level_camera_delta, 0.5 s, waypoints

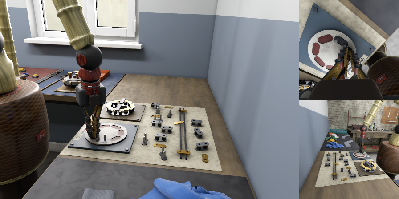R -195 421 724, -3 100 5, -86 0 -50, 6. Base. Camera 1261, 1 37 93, 100 -4 0

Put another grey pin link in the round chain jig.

R500503501494500495494
